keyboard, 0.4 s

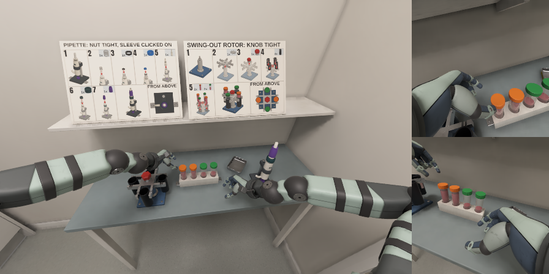R 85 521 346, -65 76 -3, -3 1 100, 27, tips 12 12 105, 13 66 105, 5 36 62, -8 34 55. L -141 454 441, 57 80 19, 29 2 -96, 31, tips 13 -10 104, 12 -69 105, 5 -36 62, -8 -33 55. Base. Head -12 35. Camera 612, 0 58 82, 100 0 0

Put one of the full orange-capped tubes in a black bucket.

L> d5 f11 s1 index 0 1 0
